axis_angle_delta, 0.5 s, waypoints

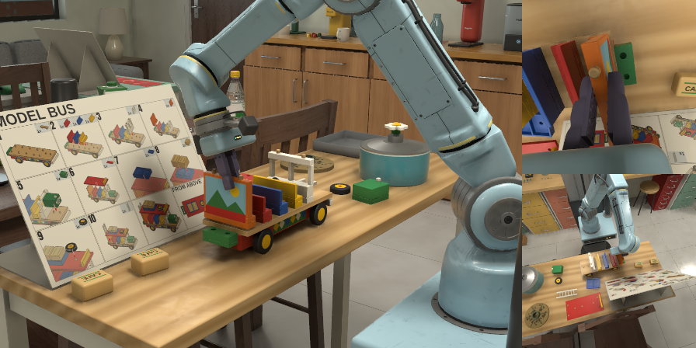R 467 150 141, -34 -1 -94, -3 100 0, 11. Camera -273 1010 485, 59 -76 -28, -79 -62 0

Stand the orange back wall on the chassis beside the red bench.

position: 0.0 0.0 -0.2; rotation: -0.06 -0.03 -1.00 0.9; gripper: 0.0
